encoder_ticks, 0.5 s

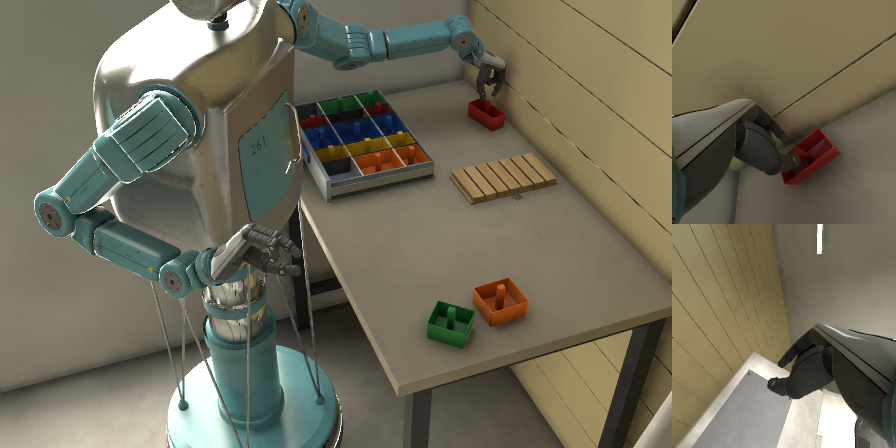R joints -48 -1 11 140 -5 35 15, 307 -268 291, 99 1 -11, 11 0 99, 11, tips 15 28 125, 15 65 126, 6 43 74. L joints 11 52 21 65 29 -60 26, 393 728 85, 0 0 -100, -58 -82 0, 11, tips 15 -29 124, 15 -66 125, 7 -43 74. Torso joints 356. Base. Camera 756 -1087 1107, -32 71 -62, 92 39 -3
1505,2035,2178,3636,1996,2441,2223,11,15,28,125,15,65,126,6,43,74,2169,2641,2285,2783,2383,1363,2343,11,15,-29,124,15,-66,125,7,-43,74,356,0,0,2048

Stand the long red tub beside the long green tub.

1505,2035,2178,3636,1996,2441,2223,11,15,28,125,15,65,125,6,43,73,2167,2624,2282,2765,2368,1392,2351,5,15,-34,124,15,-62,125,7,-44,73,356,0,0,2048
